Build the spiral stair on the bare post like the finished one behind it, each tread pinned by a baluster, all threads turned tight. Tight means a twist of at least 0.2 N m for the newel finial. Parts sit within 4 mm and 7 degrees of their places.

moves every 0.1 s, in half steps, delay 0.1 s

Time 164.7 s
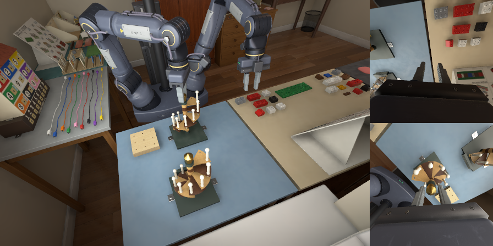C546 R489601385500600500478500402034e419540421 L559611405503598480599500513032e538540491

hold
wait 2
R498500501500456500500
R498500501500414500500
R498500501500390500500
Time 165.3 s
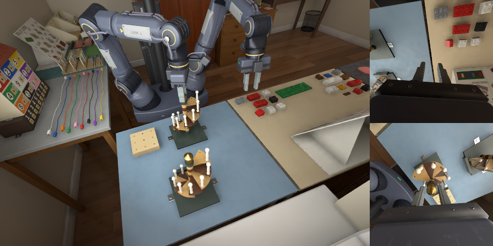C546 R489601385500600500498500400034e419540421 L559611405503598480599500513032e538540492

R500498502500390498500
R498498501500388500500
R498498501500386500500e491510477
R498500501500386500500
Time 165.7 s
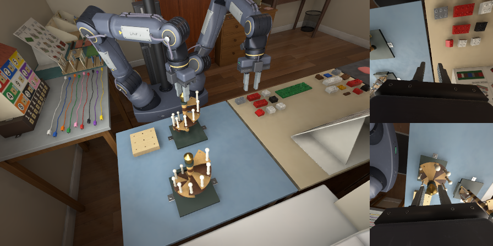C546 R489601385500600500568500427034e418541418 L559611405503598480599500513032e538540492

R498500500500388500500
R498500501500390500500
R500498502500388500500
R498498501500390500500
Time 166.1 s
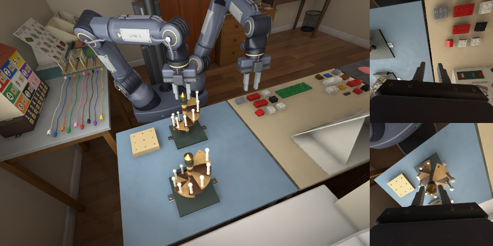C546 R489601385500600500600500498034e416543414 L559611405503598480599500513032e538540492

R500498502500390500500
R498498501500388500500
R498500501500388500500e494514474
R498500501500388500500
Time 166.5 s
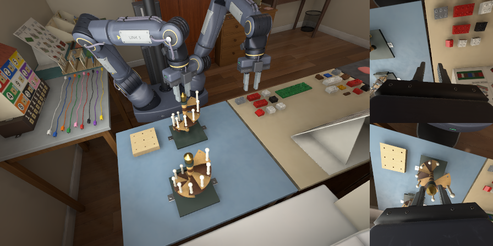C546 R489601385500600500573500568034e415545411 L559611405503598480599500513032e538540492

R500500502500386500500
R500498502500388500500
R500498502500388500500
R498500500500388500500
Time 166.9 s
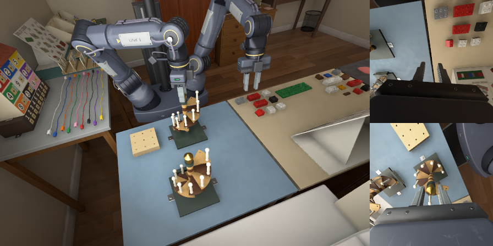C546 R489601385500600500503500600034e414548406 L559611405503598480599500513032e538540492

R498498501500388500500e496520474
R498498501500388500500
R498500501500386500500
R498500501500386500500
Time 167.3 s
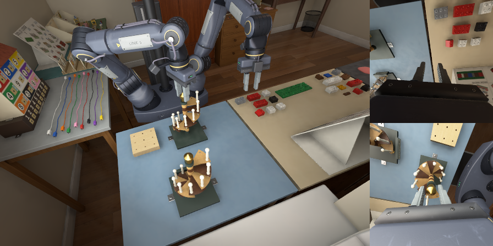C546 R489601385500600500431500572034e413551401 L559611405503598480599500513032e538541492

R500500502500388500500
R500498502500390500500e499524471
R500498502500390500500
R498500501500388498500
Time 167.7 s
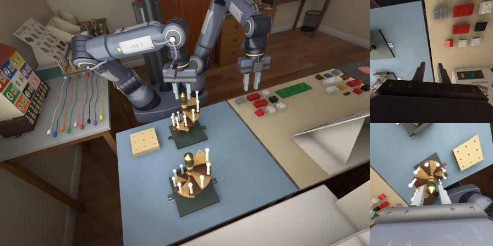C546 R489601385500600500400500502034e413555396 L559611405503598480599500513032e538541492

R498500501500396498500
R498500501500434500500
R498498501500472500500
hold
